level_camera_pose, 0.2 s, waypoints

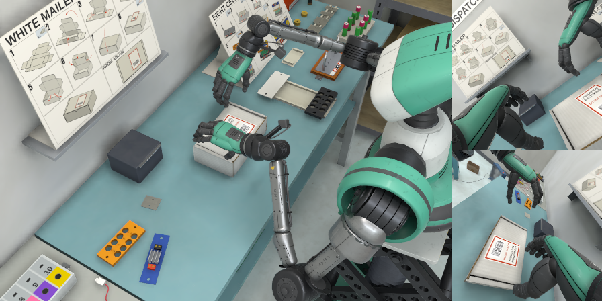R 20 1065 1157, -3 100 4, -70 1 -72, 72, tips 15 3 124, 21 90 125, 4 90 126, -12 90 121, -27 90 109. L -40 1053 953, -45 84 30, 70 54 -47, 79, tips 17 4 124, 21 -89 125, 4 -90 125, -13 -90 122, -27 -92 108. Base. Camera 2062, -1 75 66, 100 1 0
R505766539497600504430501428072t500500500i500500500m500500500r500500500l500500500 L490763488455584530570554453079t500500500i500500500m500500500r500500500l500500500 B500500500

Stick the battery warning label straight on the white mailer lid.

R513763546502600504421504439072i500501500 L487760477467591526572542445071t498492501l499501500
